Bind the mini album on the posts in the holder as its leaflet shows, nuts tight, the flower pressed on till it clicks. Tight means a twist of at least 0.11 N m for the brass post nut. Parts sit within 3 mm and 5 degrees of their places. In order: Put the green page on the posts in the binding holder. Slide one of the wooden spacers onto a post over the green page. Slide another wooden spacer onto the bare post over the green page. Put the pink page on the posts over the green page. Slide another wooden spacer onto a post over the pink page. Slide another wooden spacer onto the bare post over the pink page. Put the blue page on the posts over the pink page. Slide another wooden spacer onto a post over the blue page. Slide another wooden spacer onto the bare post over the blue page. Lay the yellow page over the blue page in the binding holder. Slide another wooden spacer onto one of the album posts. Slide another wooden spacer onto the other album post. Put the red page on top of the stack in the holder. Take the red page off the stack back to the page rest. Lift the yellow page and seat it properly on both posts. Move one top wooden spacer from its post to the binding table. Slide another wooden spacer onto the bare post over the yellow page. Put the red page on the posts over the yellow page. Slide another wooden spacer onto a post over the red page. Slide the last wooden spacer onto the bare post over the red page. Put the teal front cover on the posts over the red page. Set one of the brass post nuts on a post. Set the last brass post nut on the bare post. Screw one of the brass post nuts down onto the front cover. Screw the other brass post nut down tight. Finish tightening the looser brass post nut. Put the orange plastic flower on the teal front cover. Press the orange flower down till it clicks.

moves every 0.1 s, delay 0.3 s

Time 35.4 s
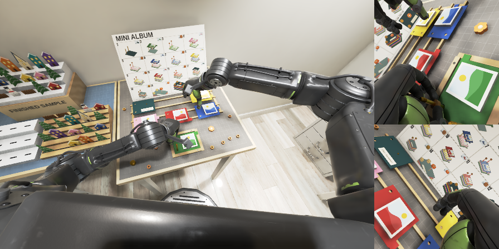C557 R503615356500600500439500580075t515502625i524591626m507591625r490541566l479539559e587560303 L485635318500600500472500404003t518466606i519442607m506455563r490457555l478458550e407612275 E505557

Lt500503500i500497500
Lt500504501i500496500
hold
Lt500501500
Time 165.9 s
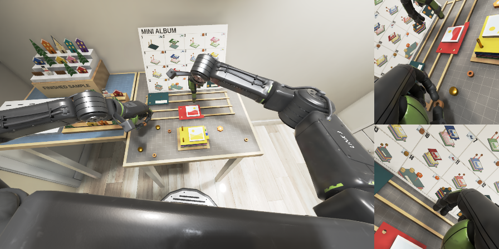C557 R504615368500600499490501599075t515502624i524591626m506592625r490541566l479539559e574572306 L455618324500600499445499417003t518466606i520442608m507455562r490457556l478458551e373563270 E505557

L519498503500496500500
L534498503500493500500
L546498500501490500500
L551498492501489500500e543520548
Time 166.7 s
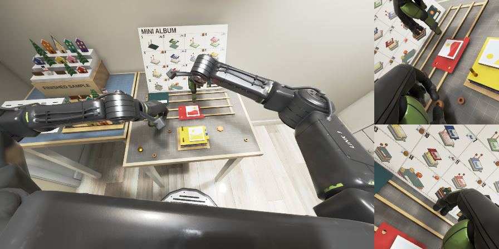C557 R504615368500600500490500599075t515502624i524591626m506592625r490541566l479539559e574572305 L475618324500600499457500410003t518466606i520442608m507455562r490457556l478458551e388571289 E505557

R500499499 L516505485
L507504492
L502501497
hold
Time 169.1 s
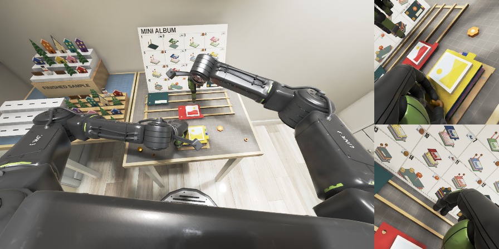C557 R504615368500600500490500599075t515502624i524591626m506592625r490541566l479539559e574572306 L494630312505600495469497405005t518468607i518442608m507455562r490457556l478458551e407586299 E505557

L501498499t499499499m500500506r500501507l500501503
L501491499m500500506l501502504
L499484500t499502500i500498500m499500505r500500504
L493480506501500501500r500500502l501501503
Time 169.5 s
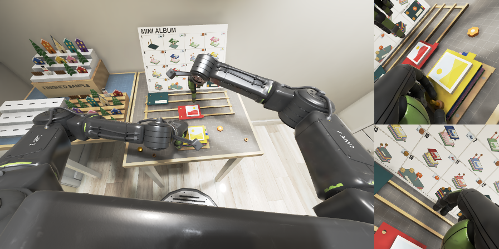C557 R504615368500600500490500599075t515502624i524591626m506592625r490541566l479539559e574572306 L494630312505600495469497405010t518471607i518436608m507456567r490459559l478459554e407586299 E505557

L485479513502500502500t500502500i500498500
L475487522502500502500m500500501r500500501
L468499528502499502500e468483484
L471516525502499502500
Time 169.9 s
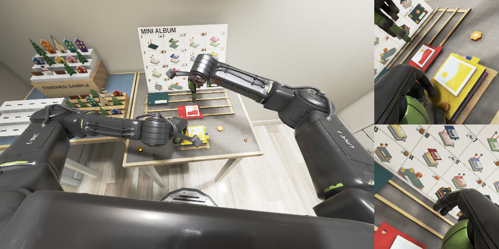C557 R504615368500600500490500599075t515502624i524591626m506592625r490541566l479539559e574572306 L493626312505600495469497405011t517472606i518435608m506456573r490460565l479461558e406583300 E505557

L479527518502500502500
L489526509
L497518502
L501510499
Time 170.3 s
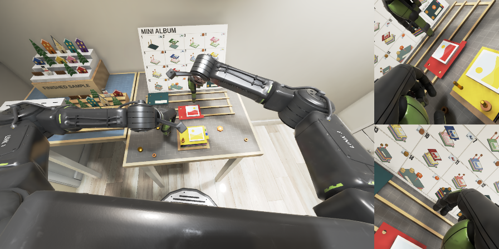C557 R504615368500600500490500599075t515502624i524591626m506592625r490541566l479539559e574572306 L480625324501600499470499405013t517473606i518433608m506456574r490460566l479461559e395578295 E505557

hold
hold
hold
hold
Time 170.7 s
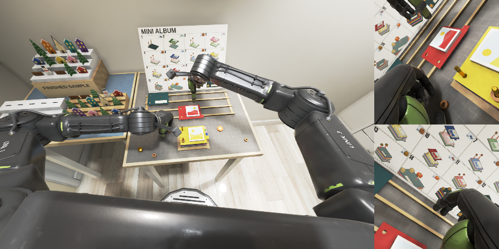C557 R504615368500600500490500599075t515502624i524591626m506592625r490541566l479539559e574572306 L477634326500600499470500405013t517473606i518433608m506456574r490460566l479461559e393581291 E505557

hold
L501498499
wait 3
L502503500
L502508501
L501511501501501501500
L501511500
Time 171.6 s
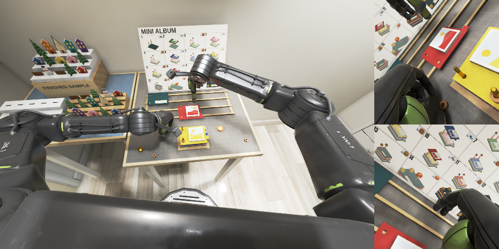C557 R504615368500600500490500599075t515502624i524591626m506592625r490541566l479539559e574572306 L477633326500600500470500405013t517473606i518433608m506456574r490460566l479461559e393581291 E505557

L501510499500500500500
L500508499
hold
L501500499
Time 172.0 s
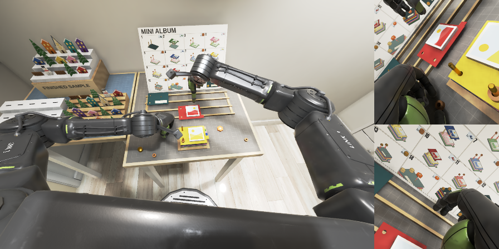C557 R504615368500600500490500599075t515502624i524591626m506592625r490541566l479539559e574572306 L478638327500600500469500405013t517473606i518433608m506456574r490460566l479461559e394583291 E505557

Lt500495500i500505500
hold
Li500505500
Lt500498500i500505500
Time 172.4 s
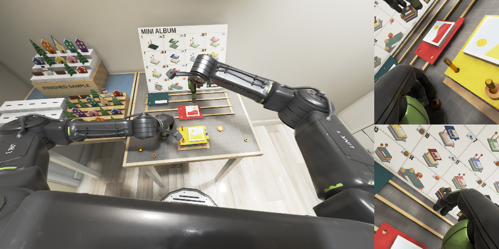C557 R504615368500600500490500599075t515502624i524591626m506592625r490541566l479539559e574572306 L478640327500600500469500405013t517473606i518433608m506456574r490460566l479461559e394584290 E505557

Li501505500
Lt500498500i500505500
Lt500501500i500501500
Lt500499499i500502499m500500499r500500499
